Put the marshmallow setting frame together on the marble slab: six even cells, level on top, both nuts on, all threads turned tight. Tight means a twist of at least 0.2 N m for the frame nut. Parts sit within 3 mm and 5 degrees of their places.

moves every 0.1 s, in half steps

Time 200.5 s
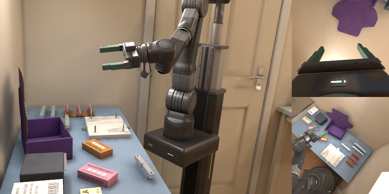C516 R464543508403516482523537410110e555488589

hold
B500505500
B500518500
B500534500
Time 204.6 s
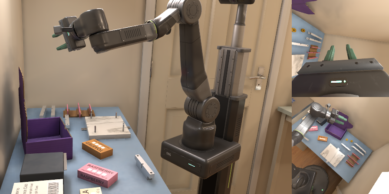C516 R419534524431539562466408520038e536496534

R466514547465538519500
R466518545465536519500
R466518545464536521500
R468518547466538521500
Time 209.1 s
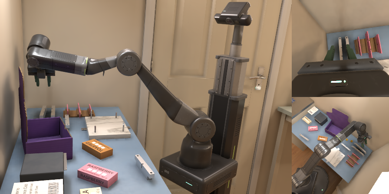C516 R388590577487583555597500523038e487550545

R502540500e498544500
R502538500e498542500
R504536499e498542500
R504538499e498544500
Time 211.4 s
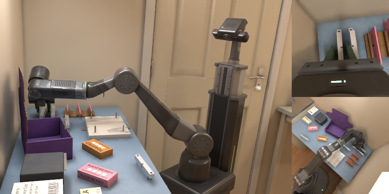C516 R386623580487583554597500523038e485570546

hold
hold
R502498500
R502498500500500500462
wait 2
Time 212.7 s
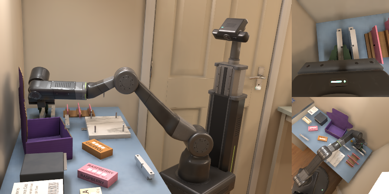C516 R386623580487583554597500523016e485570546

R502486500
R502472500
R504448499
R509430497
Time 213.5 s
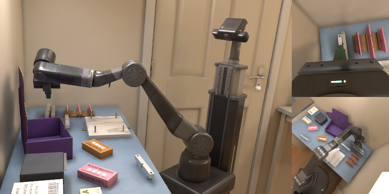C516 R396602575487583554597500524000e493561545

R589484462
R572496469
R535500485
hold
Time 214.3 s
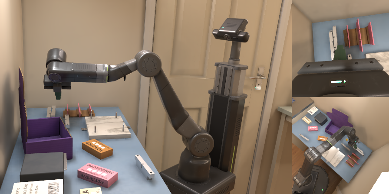C516 R407602569487584553597500525000e506550544

R492514472494498499500
R490518464492498499500
R487526457490496496500
R487528457488496496500
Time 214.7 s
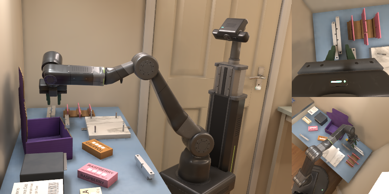C516 R404607561487587547596500527032e503552541

R488532460488498498500
R490532464490498498500
R492532472492498499500
R495532481
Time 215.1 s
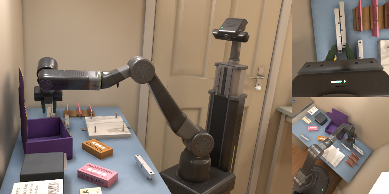C516 R401615554488590541596500528032e500556539

R500530490498498500500
R501528494498498500500
R502522498
R502516500
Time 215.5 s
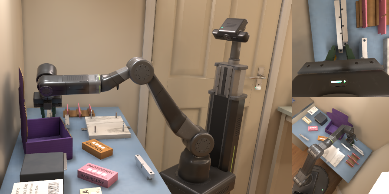C516 R401620553488591540596500529032e499557538

R502510500
R502506500
hold
hold
R502496500500500500468
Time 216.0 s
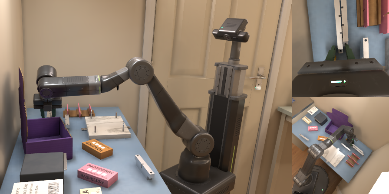C516 R401622553488591540596500529032e499557538

hold
hold
hold
hold
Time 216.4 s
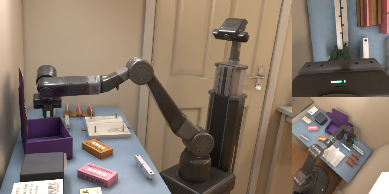C516 R401622553488591540596500529016e498557538

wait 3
R500498500500498500500
R498498498500494500500
R494498497500488502500
R492498499500484502500
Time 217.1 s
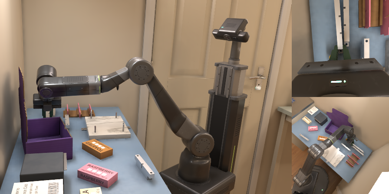C516 R400622553486591540594500533015e499557539

R490498500500482500500
R488498500500482500500
R490498500500484500500
R494498501500488500515
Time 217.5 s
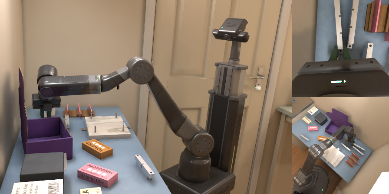C516 R397622553482591537590500544015e499557539

R498498500
R500498500500498502500
hold
hold
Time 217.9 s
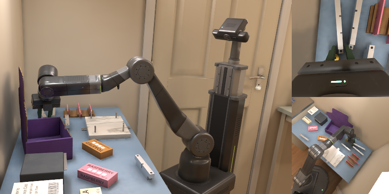C516 R396622553480591537588501548030e499556539

hold
R497496508504500501500
R491496517508500503500
R485500530511500506500
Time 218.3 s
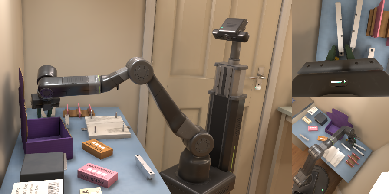C516 R395621556478589540588500548030e498557540

R481500541515500508500
R478500549516502511500
R476500549518502511500
R479502543517500509500
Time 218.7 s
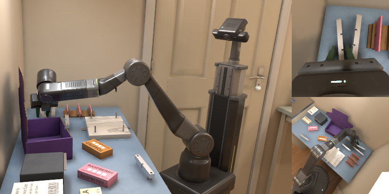C516 R389622566473582551588500547030e496559541

R484504538515500508500
R491502529511500506500
R495500517506500503500
R499498508504500503500
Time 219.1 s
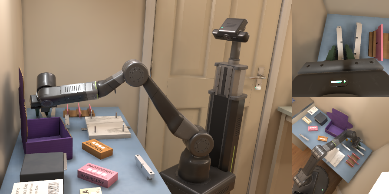C516 R387623571470577556588500547030e494560543

hold
hold
R502498498500500500470
hold
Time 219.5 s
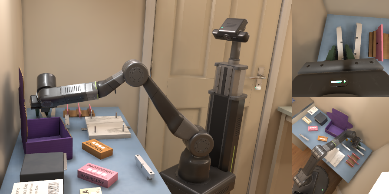C516 R387623571470577557588500547027e494560543

hold
hold
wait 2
R504484501
R504466501
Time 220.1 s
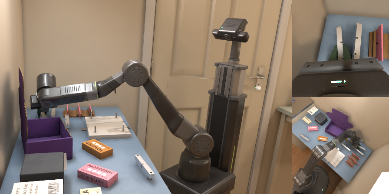C516 R387622571470577557588500547016e494560543

R506440499
R511422496
R530418489500502502500
R552428482500506502500
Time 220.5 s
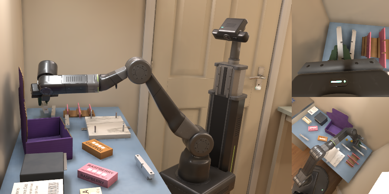C516 R390608570470577557588500547016e499556543

R575450474500508500500
R593474466500508498500
R604490460500510500500
R608496461500510500500
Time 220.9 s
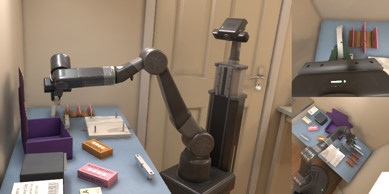C516 R408601563473576559591501541016e514545541

R610498461500510500500
R610498461500510500500
R608500459500510498500
R606504460500510498500
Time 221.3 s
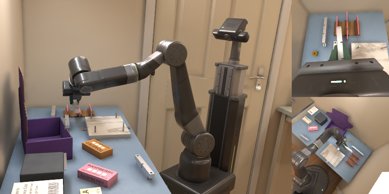C516 R431601554477576561594500535016e531537541

R597510465500510500500
R584514469498510500500
R560514477
R537510486500504500500
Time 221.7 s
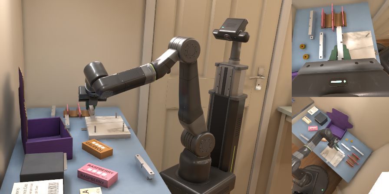C516 R449604548481576562596500529016e542533542

R519506495
hold
R502500500
hold
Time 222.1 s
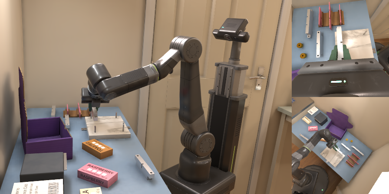C516 R451605547482576562596500528016e543533542

hold
hold
hold
hold
hold
R500498500
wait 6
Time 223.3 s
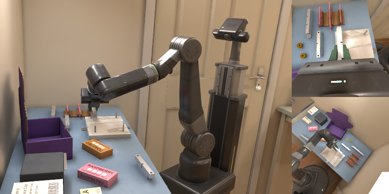C516 R451605547482576562596500528016e543533542

R504500503
R503504505
R504508503
R502508500
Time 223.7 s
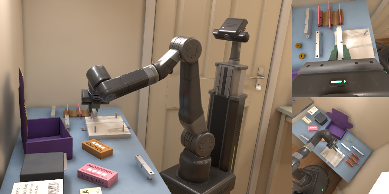C516 R451607547482576562596500528016e543533542

R502508500
R502508500
R502508500
R502508500
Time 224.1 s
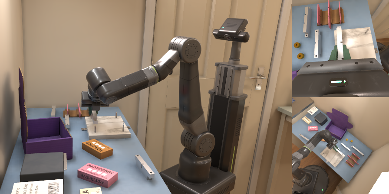C516 R451609547482576562596500528016e542533542

R502508500
R502508500
R502508500
R502508500
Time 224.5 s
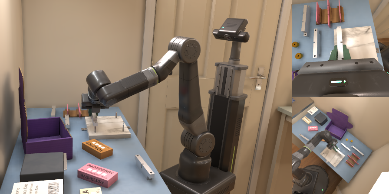C516 R451611548482576562596500528016e542533541

R502508500
R502508500
R502508500
R502508500
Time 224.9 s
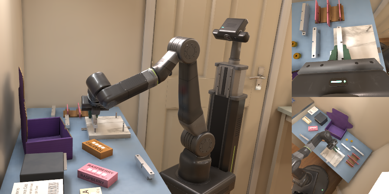C516 R451613547482576562596500528016e541533541

R500508500
R500508500
R500508500
R500508500
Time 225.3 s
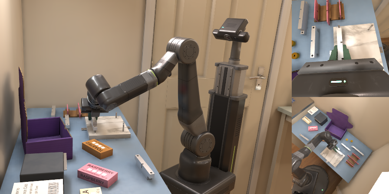C516 R451615547482576562596500528016e540534541

R500508500
R500508500
R500508500
R500508500
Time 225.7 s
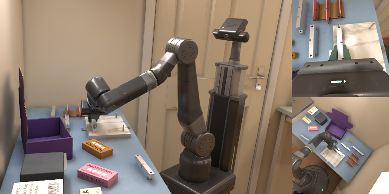C516 R451618547482576562596500528016e539534540

R500506500
hold
hold
R500502500500500500512
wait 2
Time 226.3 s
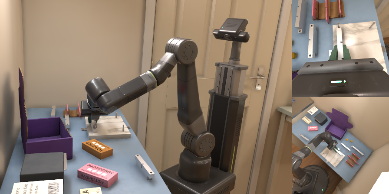C516 R451618547482576562596500528019e538534540

hold
hold
hold
R504486501500500500510
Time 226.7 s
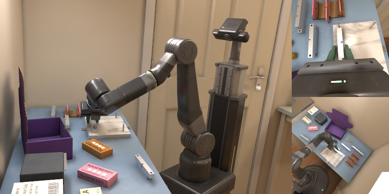C516 R451618547482576562596500528037e538534540

R502468500
R495448503
R489434508
R469444517
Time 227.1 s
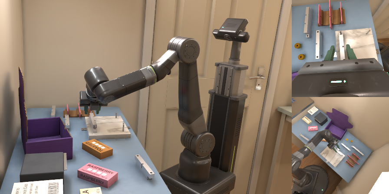C516 R449607549482577562596500528038e541533542

R447462528502500502500
R425482540504500501500
R411494548506500501500
R405500551
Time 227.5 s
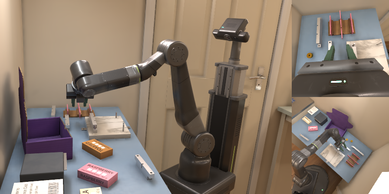C516 R431604558482575564596500528038e530537541

R405498551504502503500
R404498553506500503500
R405502551506500503500
R413508547506500503500
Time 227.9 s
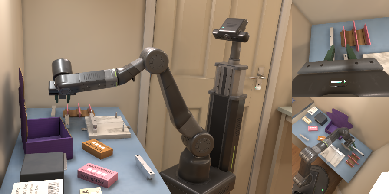C516 R410604569482573566596500527038e512546541

R427514539
R449512528
R471506518502500502500
R489502506
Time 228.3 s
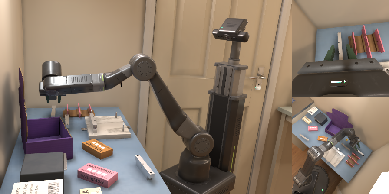C516 R400607574482572567596500527038e501554543

R498500502
hold
hold
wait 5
R501510504
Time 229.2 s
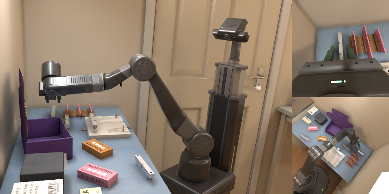C516 R400607575481572567596500527038e501554543

R500526510
R497542516
R497550516
R500550514
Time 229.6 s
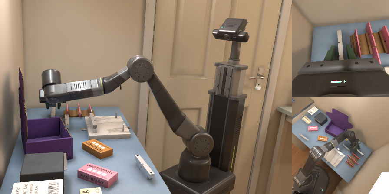C516 R399617578481572567596500527038e499556544

R500540510502498500500
R501526504
R502516500
R502506500
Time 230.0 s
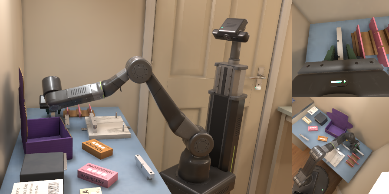C516 R398623579481571568596500527038e498557544

hold
hold
R502498500500500500462
hold
hold
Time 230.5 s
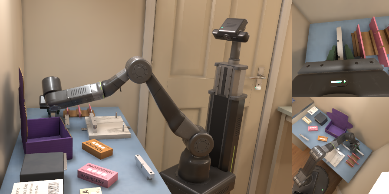C516 R398623579481571568596500528017e497557544

hold
hold
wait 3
R502486500
R504470501
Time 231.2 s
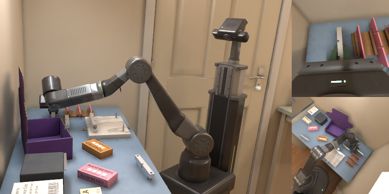C516 R398621579481571568596499527016e498557544

R504446499
R509428497
R523420494
R542426489
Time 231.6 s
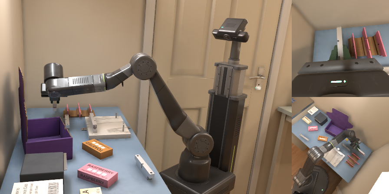C516 R402607578481571568596500528016e502553544

R566444480
R583468475
R596484473
R602494470
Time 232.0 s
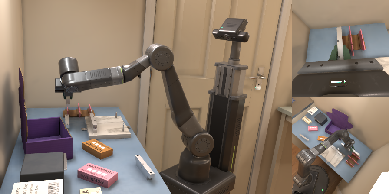C516 R420601572480571568596500528016e518542544

R604498470
R602498470
R602498470
R604498470500500500500
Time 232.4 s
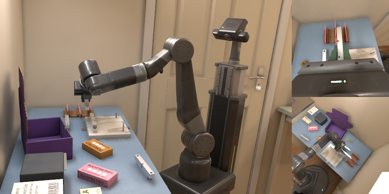C516 R442601566480571568596500528016e536534545

R604498470
R602498470
R602500470
R600504470
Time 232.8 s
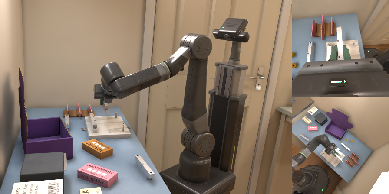C516 R464601559480571568596500528016e554530549

R592512472
R575516478
R553514484
R532510491
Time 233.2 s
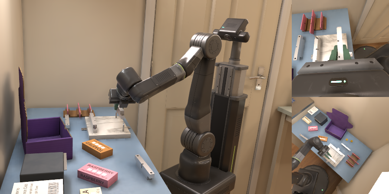C516 R478604555480571568596500528016e565528554

R515504496
hold
R500500498
hold
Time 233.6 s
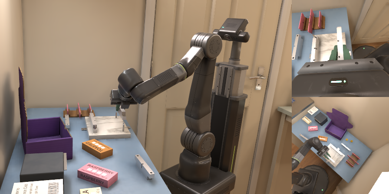C516 R479605555480571568596500528016e565528554

hold
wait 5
R502500500500498500500
R500504500
R500508500
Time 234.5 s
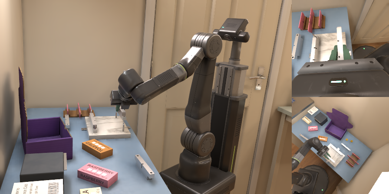C516 R479605555480571568596500529016e565528554

R500510500
R500508500
R500508500
R502510500
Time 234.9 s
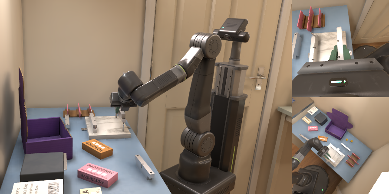C516 R479608555480571567596500529016e564528553

R502510500
R500508500
R500508500
R502508500
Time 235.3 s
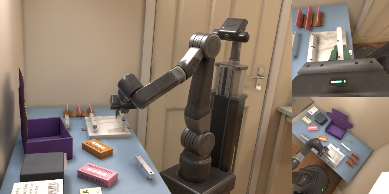C516 R479610555480571568596500529016e563528553

R502508500
R500508500
R500510500
R502510500
